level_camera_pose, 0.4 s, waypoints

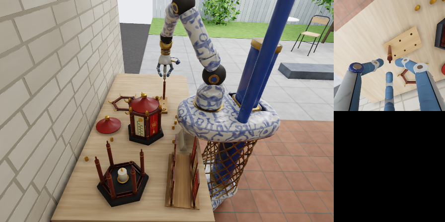R 10 561 1141, 0 100 0, -86 0 -51, 31, tips 0 -24 146, 20 12 146, -21 12 147. Base. Camera 765, 3 60 80, 100 -4 0
R503640535500600500414500449031t500500500i500500500m500500500 B500500500

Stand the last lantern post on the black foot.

R503652535500600500414500449032t500501500i501500500m500501500
